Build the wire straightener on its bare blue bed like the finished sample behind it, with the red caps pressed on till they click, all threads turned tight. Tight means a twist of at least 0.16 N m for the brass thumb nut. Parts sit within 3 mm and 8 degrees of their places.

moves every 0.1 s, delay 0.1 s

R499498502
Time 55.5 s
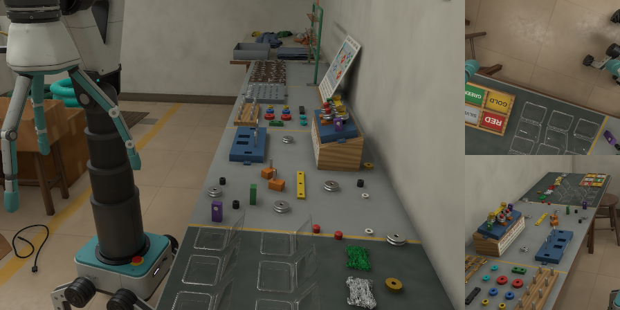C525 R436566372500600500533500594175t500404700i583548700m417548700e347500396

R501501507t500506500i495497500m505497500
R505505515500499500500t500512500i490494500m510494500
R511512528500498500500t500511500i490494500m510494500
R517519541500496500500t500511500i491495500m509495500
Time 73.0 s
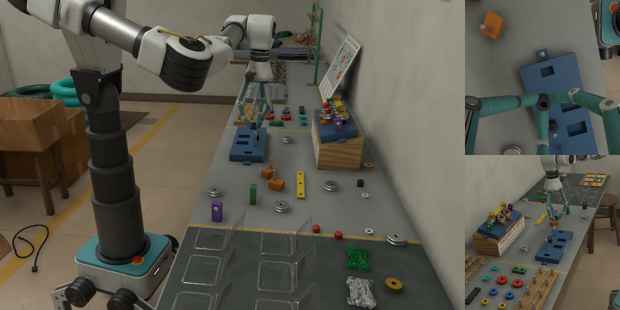C525 R517610538496600501441497581012t500488698i512507699m490506699e472545460

R501509509t500510497i483490493m517491493
hold
hold
hold
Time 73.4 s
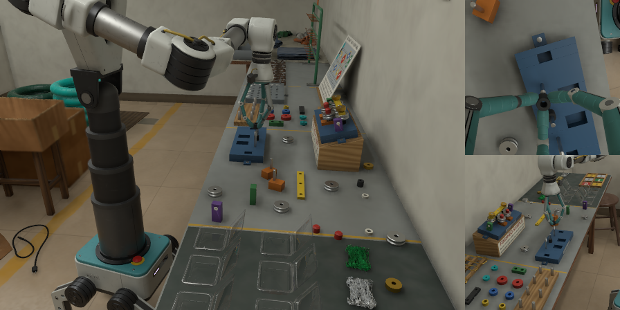C525 R518612541496600502442496581012t500488699i512507699m490506699e472546462

hold
R499500500
R498501500500500501500
R498503501
R499505501
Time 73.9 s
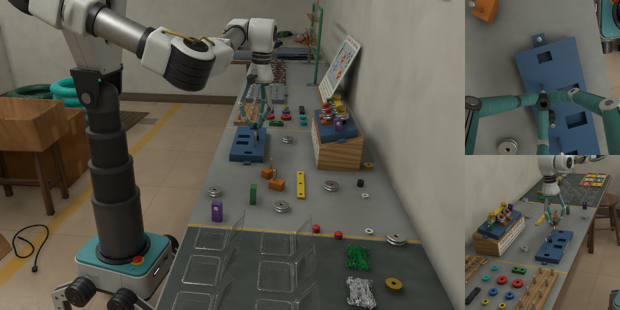C525 R517613541495600502442496581012t500488699i512507699m490506699e472546462

R500506501
R500509501
R499514501
R499520501
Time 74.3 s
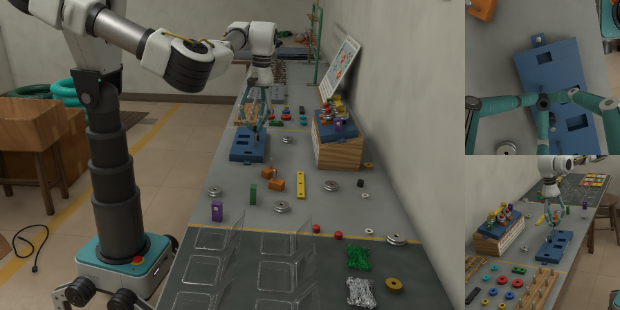C525 R517616541495600502442495581012t500488699i512507699m490506699e472548462

R500526501
R500529501
R499527501
R499521501
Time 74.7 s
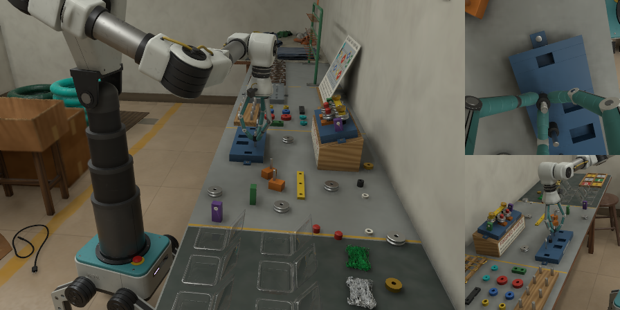C525 R517625541495600502442495581012t500488699i512507699m490506699e470552463

R499513501
hold
hold
hold
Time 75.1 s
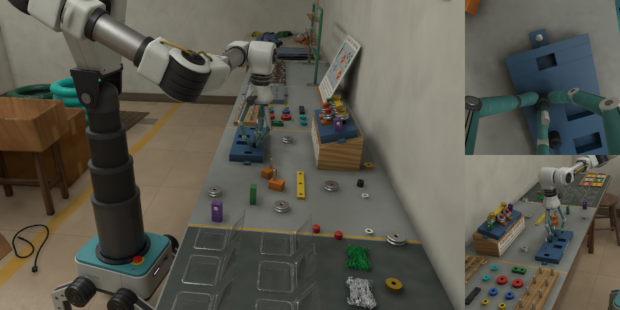C525 R517629541495600502442495581012t500488699i512507699m490506699e469553464

Rt500508498i487493495m512493495
R500497501t500503499i496498498m504497498
R500488501t500499500i501500500m499500500
R500478500t500499500i501501500m499501500
R499468498t500498500i501501500m499501500
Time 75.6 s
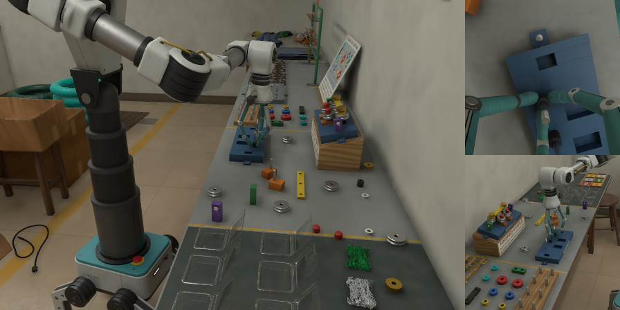C525 R517627541495600502442496581015t500487699i513508699m488507699e470552463

R497464494t500498500i502501500m498501500
R495465489500503500500t500494500i505502500m495503500
R493469482499506500500t500489500i509505500m489506500
R491476475499509500500m490505499
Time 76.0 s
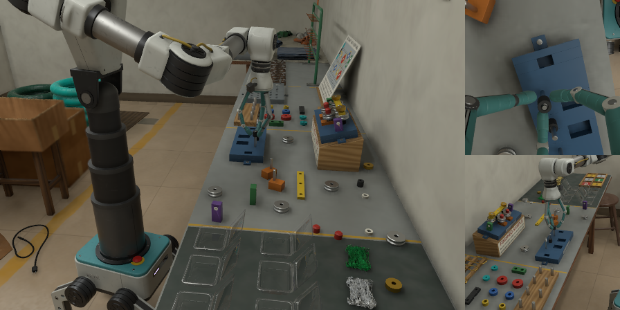C525 R517616539495600502443496582027t500481699i517510699m481511700e470548459

R490482468499511500500m494503499
R488490462499514500500t500498500
R486496456499517500500m502500500
R484501449499521500500m503499500
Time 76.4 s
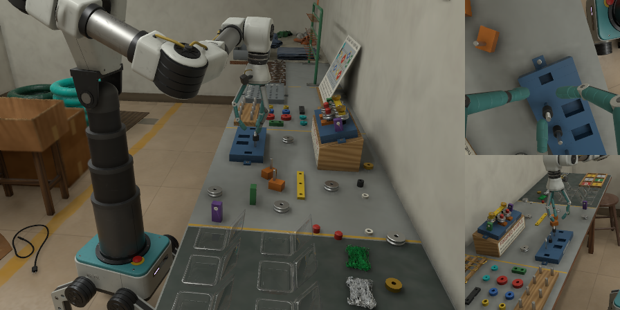C525 R513610527496600502455497589043t500474699i523514699m473515699e466548447

R483504442498526500500m503498500
R481506438498530500500e466506449
R481507436498532500500
R480507437498533499500
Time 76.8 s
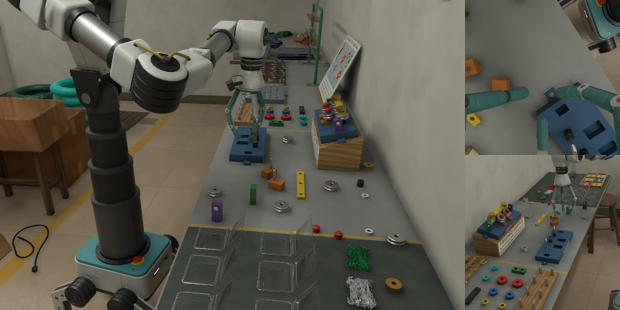C525 R507612508497600501483498599041t500473699i523514699m476514699e455551431

R480507437498534499500
R480506437499534499500
R481506436499533500500
R481506436499532500500
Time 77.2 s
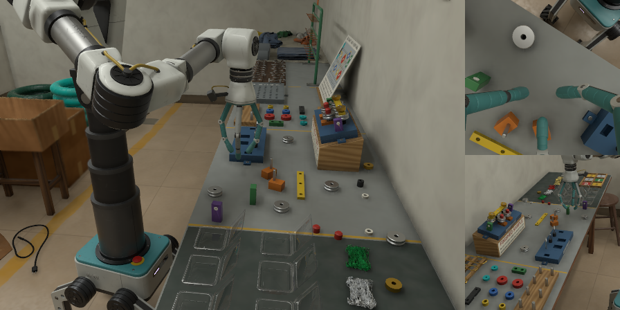C525 R500614486499600501523499597041t500473699i523514699m476513699e438552416

R481507437499531500500
R481506437499529499500
R480507437499527499500
R481508440499523499500
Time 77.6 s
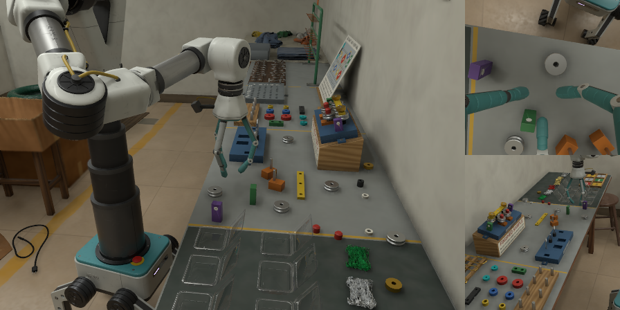C525 R493617464499600501555500583041t500473699i523514699m476513699e421551405

R483509446499518500500
R488511461499512500500
R492511475499507500500
R496508489
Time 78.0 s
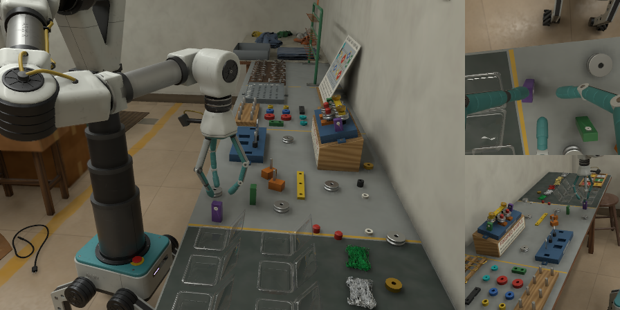C525 R488620447500600500571500570041t500473699i523514699m476513699e409548399

R498503496
hold
hold
hold
